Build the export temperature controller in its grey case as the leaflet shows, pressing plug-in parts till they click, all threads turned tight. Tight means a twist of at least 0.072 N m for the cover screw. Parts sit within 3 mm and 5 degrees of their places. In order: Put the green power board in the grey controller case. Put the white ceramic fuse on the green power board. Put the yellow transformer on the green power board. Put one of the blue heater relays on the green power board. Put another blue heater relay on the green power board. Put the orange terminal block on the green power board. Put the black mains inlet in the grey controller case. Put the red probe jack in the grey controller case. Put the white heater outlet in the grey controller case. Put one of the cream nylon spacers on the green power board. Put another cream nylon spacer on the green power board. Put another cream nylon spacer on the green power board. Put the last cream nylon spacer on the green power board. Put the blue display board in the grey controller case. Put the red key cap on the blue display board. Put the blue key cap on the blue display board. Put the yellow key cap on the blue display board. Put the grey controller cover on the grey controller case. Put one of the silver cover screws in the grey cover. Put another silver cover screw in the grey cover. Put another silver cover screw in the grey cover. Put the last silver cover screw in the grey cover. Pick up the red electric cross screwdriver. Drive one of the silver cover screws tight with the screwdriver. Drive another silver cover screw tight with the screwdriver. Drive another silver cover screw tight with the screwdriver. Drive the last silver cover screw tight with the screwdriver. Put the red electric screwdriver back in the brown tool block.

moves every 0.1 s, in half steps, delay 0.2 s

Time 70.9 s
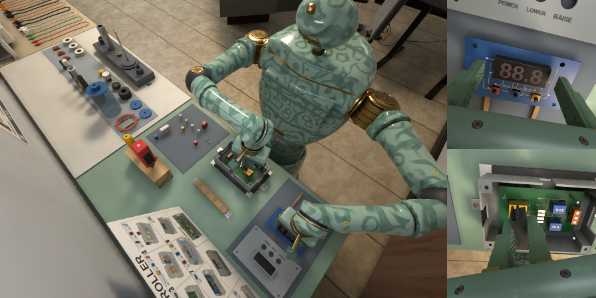C560 R527662326500600502415499552015e483618385 L558681273500600499429501570086e629615278

R522524488498516499500
R507510497
R502502501500500500500
hold
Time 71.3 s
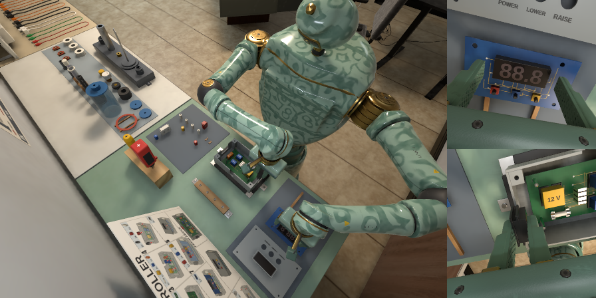C560 R537667321501600501429500570015e493624376 L558681273500600499429501570086e629615278

hold
R499500502
R499502502
R499506502
R499508502
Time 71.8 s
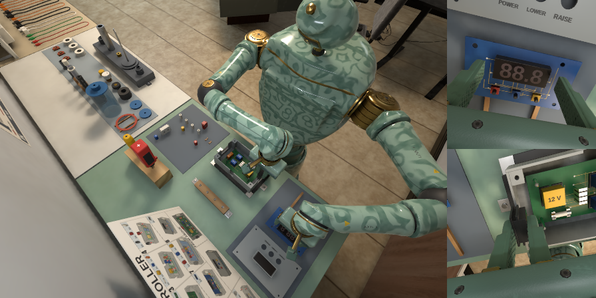C560 R537667321501600501429500570015e493624376 L558681273500600499429501570086e629615278

R499510502
R502510501
R502514501
R502518501
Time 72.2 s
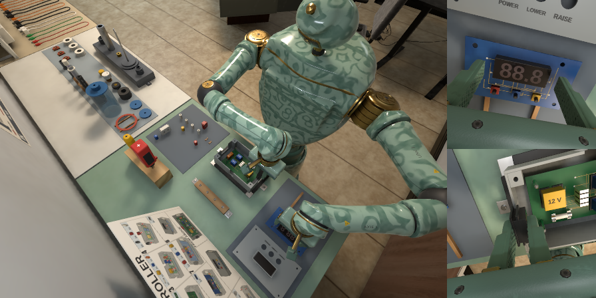C560 R537669321500600500429500570015e492625377 L558681273500600499429501570086e629615278

R500500500
hold
hold
hold
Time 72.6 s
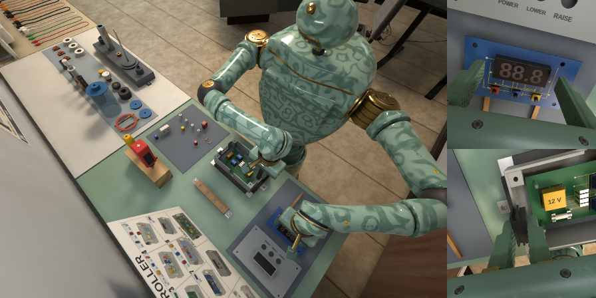C560 R537669322500600500429500570015e492625377 L558681273500600499429501570086e629615278

hold
hold
R502496501
R501492503
R499492502
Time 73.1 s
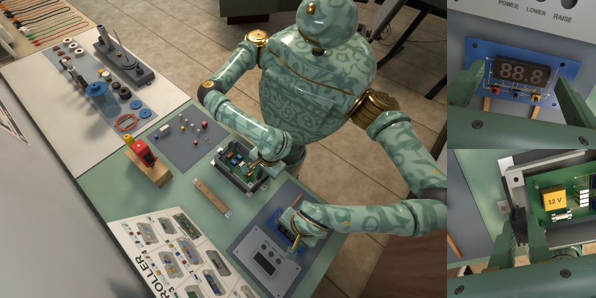C560 R537669321500600501429500570015e492625376 L558681273500600499429501570086e629615278

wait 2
R502498501
hold
R503498499498498499500
R503500499
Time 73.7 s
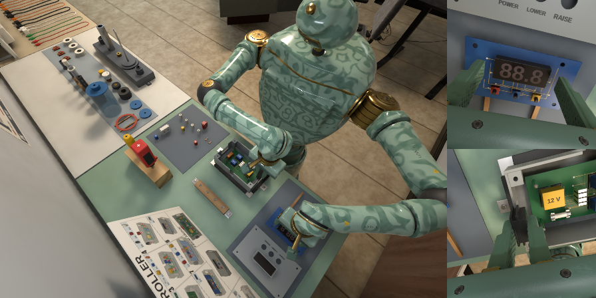C560 R537668322501600501429500570015e492625377 L558681273500600499429501570086e629615278

R502506501
R502510501
R502510501
R502510501
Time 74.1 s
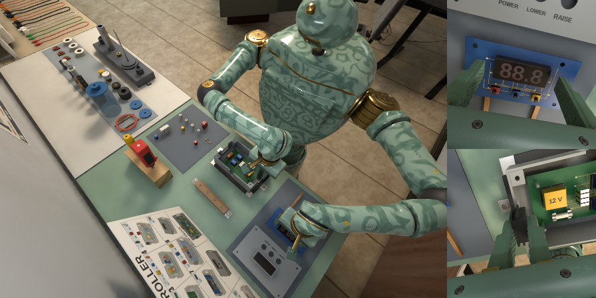C560 R537669321501600500428501570015e492625377 L558681273500600499429501570086e629615278

R502510501
R502510501
R502510501
R500510500
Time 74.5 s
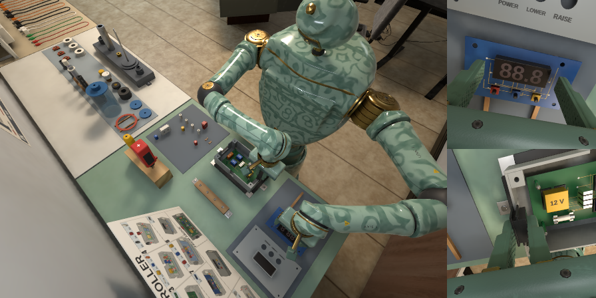C560 R537671321501600500428500570015e492627377 L558681273500600499429501570086e629615278

R500510500
R502510501
R502510501
R502510501
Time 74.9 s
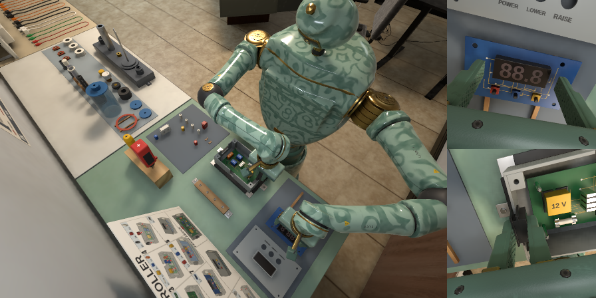C560 R537673321501600500428501570015e492628377 L558681273500600499429501570086e629615278

R502510501
R500510500
R500510500
R502510501
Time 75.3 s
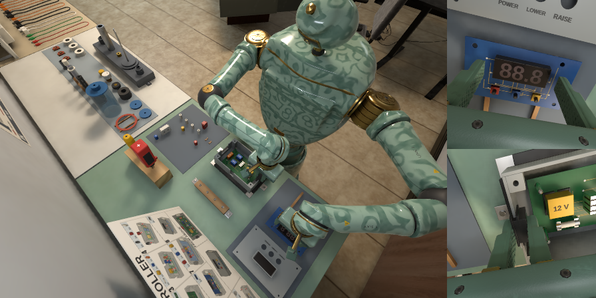C560 R537676321501600500428500570015e492630377 L558681273500600499429501570086e629615278

R502510501
R502512501
R502516501
R500500500500500500500
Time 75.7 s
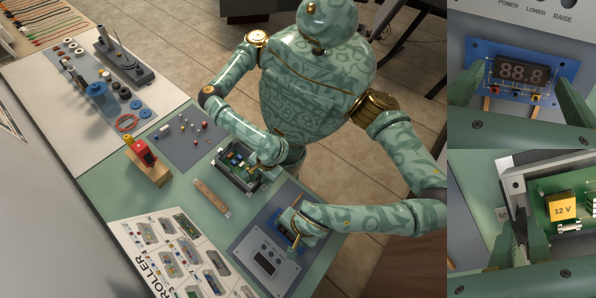C560 R537677321501600500429501570015e492631377 L558681273500600499429501570086e629615278

hold
hold
R502500501
hold
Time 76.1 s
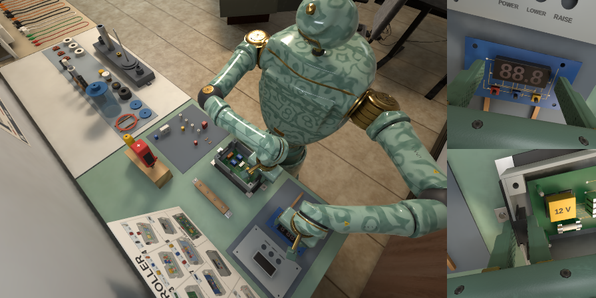C560 R537677321501600500429501570015e492631377 L558681273500600499429501570086e629615278

hold
R502500501500500500510
R502500501500500500505
R501496503
R501472503
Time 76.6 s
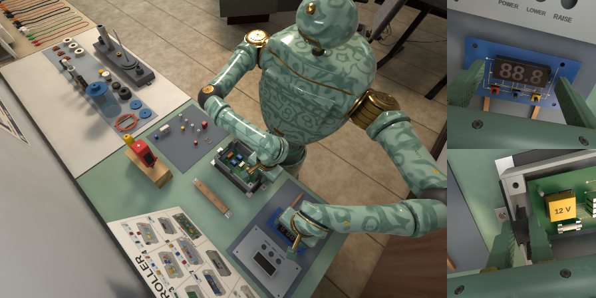C560 R537677321501600500429501570025e492631377 L558681273500600499429501570086e629615278

R498444503
R482434524500498500500
R462438549
R441464569502496501500
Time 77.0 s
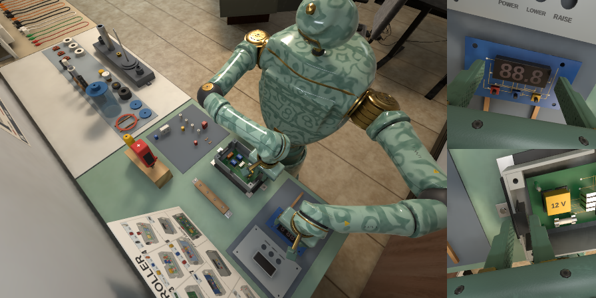C560 R537673321501600500429501570020e492627377 L558681273500600499429501570086e629615278

R429490585502496501512
R425502590503496499500e426512585
R426504592503496499500
R425504594502496501500
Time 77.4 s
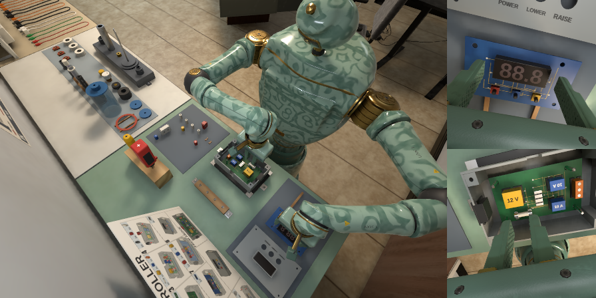C560 R526663336500600499427500568025e479622389 L558681273500600499429501570086e629615278

R425504594502496501500
R426504592503496499500
R427504591503496499500
R424504591502496501500
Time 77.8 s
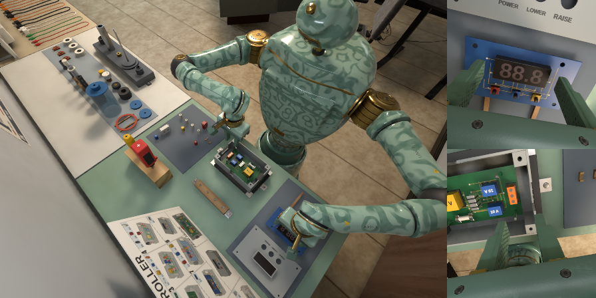C560 R509664356500600499425500566032e465623411 L558681273500600499429501570086e629615278

R424506591502496501500
R428512589502496501500
R433522582
R453542560502498501500
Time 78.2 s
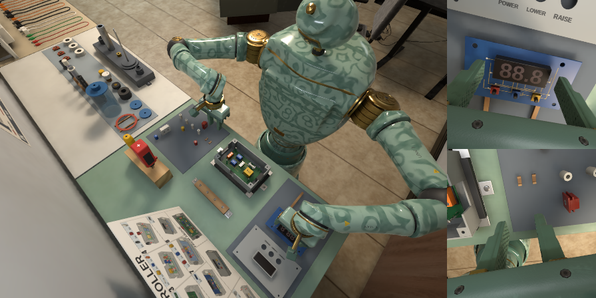C560 R493665376500600500423500563032e459623438 L558681273500600499429501570086e629615278

R476558532
R489548512
R497526505
R501510503
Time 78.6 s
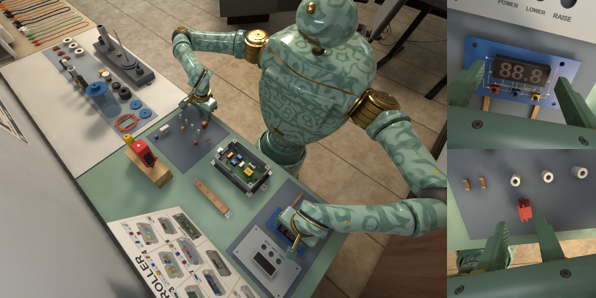C560 R483674389500600500421500562032e461626457 L558681273500600499429501570086e629615278

hold
hold
R500520500
R498538499500498500500
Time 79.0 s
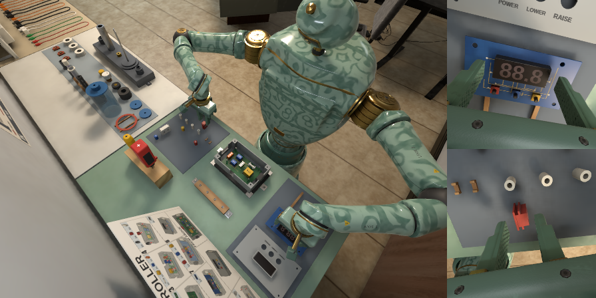C560 R482677389499600500421499562032e461628458 L558681273500600499429501570086e629615278

R500528500
R500510500
hold
hold
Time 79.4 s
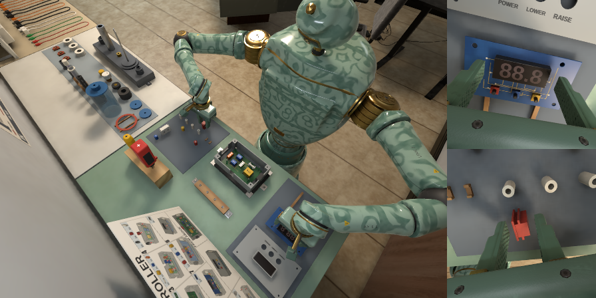C560 R482683389499600500421499561032e462630458 L558681273500600499429501570086e629615278

R502500501498500499468
hold
hold
hold
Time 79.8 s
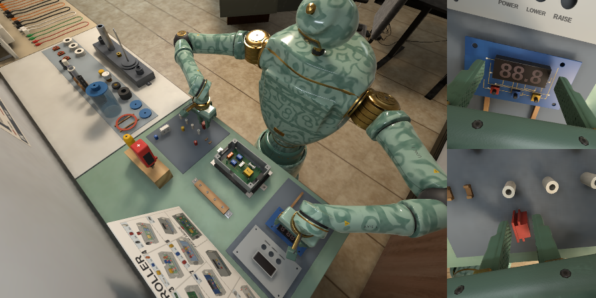C560 R482683389500600500421500561015e462630458 L558681273500600499429501570086e629615278

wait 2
R500456500
R502414497500504500500
R515404474502522501500
R528414444502544501500
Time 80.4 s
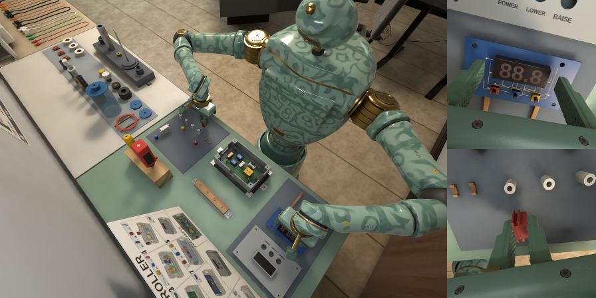C560 R482677389500600499421500562015e462629458 L558681273500600499429501570086e629615278

R543448415501566498500
R554482394501582498500
R557498387500588500500
R558498385499590502500
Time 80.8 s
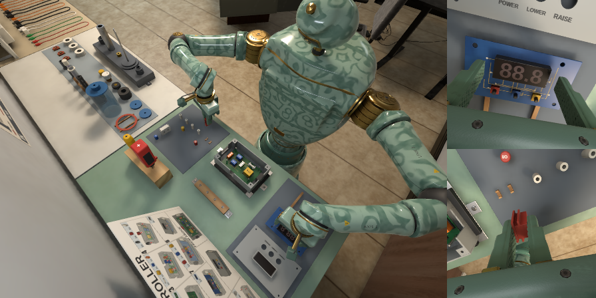C560 R489662375500600500451500587015e459623442 L558681273500600499429501570086e629615278

R560498386499592502500
R559500388499590502500
R557500387497590501500e555498393
R554502392497584501500e559492405
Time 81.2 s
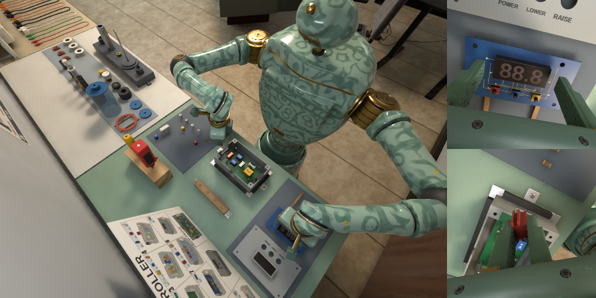C560 R501662350500600501518498598015e465626412 L558681273500600499429501570086e629615278

R542516420497564501500e547500433
R526530450497540501500e530512462
R511524476497520501500
R503510495
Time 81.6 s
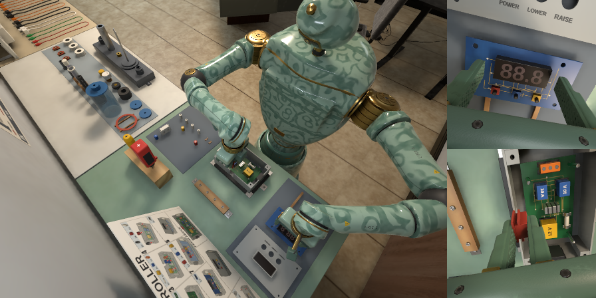C560 R511665329501600501567499574015e477626391 L558681273500600499429501570086e629615278

R500502500
hold
hold
hold
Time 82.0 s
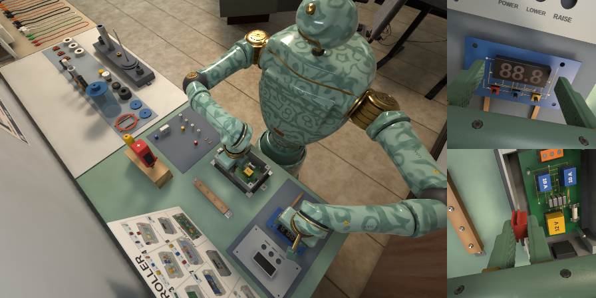C560 R512667327501600500571499571015e478628389 L558681273500600499429501570086e629615278

R502502501
R500504500
R500506500
R502510501
R502510501
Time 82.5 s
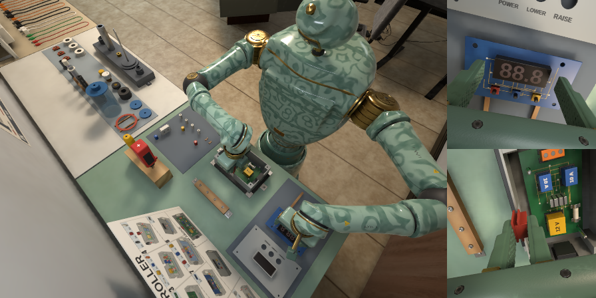C560 R512668327501600500571499571015e479628389 L558681273500600499429501570086e629615278

R501510503
R501510503
R502510501
R502510501
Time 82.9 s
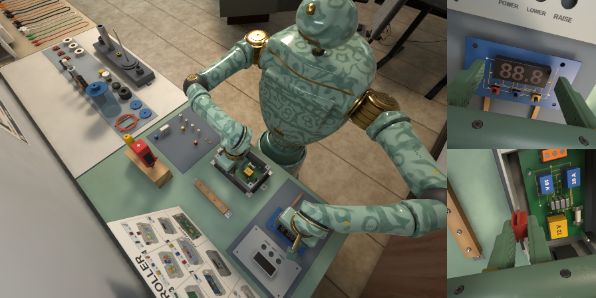C560 R512670327501600500571500571015e479630389 L558681273500600499429501570086e629615278

R500510500
R499510502
R502510501
R502510501
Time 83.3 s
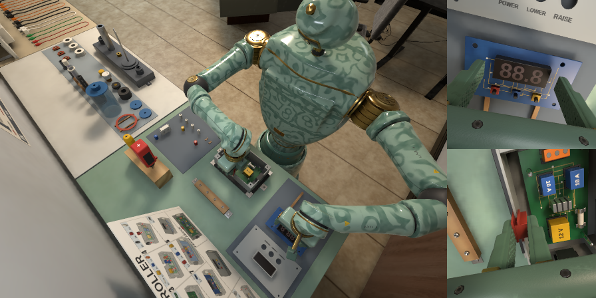C560 R512673327501600500571499571015e479631389 L558681273500600499429501570086e629615278

R502510501
R502510501
R502510501
R502510501
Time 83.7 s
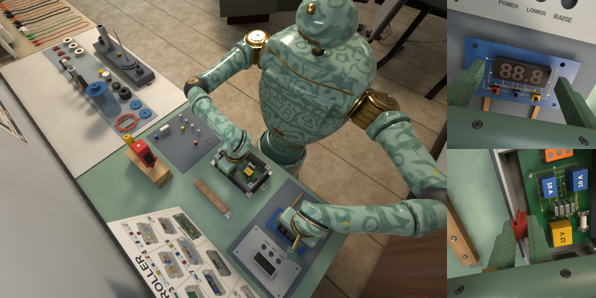C560 R512675327500600500571500571015e479633390 L558681273500600499429501570086e629615278

R501510503
R501510503
R501512503
R502516501
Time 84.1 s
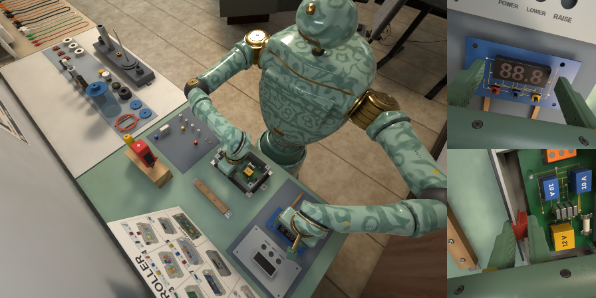C560 R512677327500600500571500571015e479634390 L558681273500600499429501570086e629615278

R500500500
hold
hold
hold
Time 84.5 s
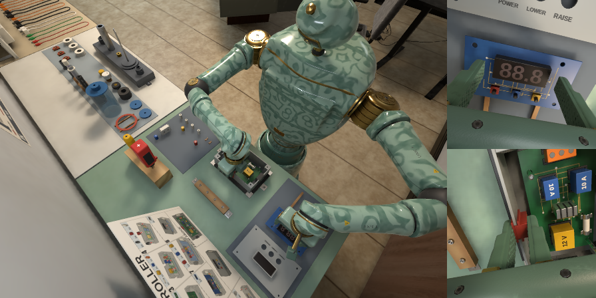C560 R512677327501600500571499571015e479634390 L558681273500600499429501570086e629615278

hold
hold
R501500503500500500510
R501500503500500500505
hold
